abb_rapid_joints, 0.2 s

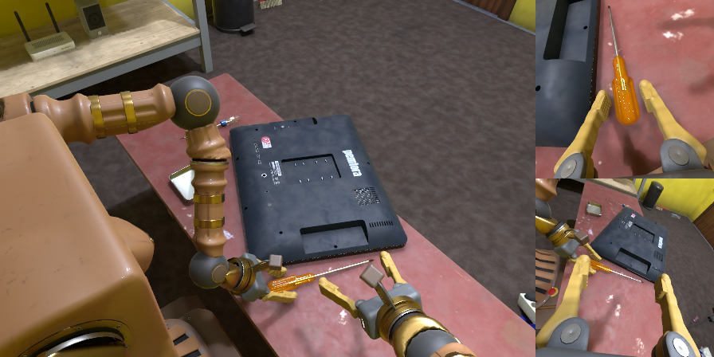R joints 131 41 7 115 58 -36 19, 434 -180 219, 27 84 -47, 96 -25 9, 100. L joints 90 -10 36 108 21 68 139, 394 -38 19, 67 -22 -71, -31 -95 0, 46. Torso joints 65. Camera 111 -383 846, 39 55 -74, 81 -59 -1
T_ROB_R: MoveAbsJ [130.7,41.3,7.1,115.5,58.2,-36.0,19.3], vmax, fine, tool0;
T_ROB_R: g_MoveTo 100.0;
T_ROB_L: MoveAbsJ [89.7,-9.6,36.2,107.7,20.7,68.3,139.2], vmax, fine, tool0;
T_ROB_L: g_MoveTo 46.4;
Set_torso [64.7];

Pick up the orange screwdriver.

T_ROB_L: MoveAbsJ [89.7,-9.6,36.2,107.8,20.7,68.2,139.2], vmax, fine, tool0;
T_ROB_L: g_MoveTo 30.4;
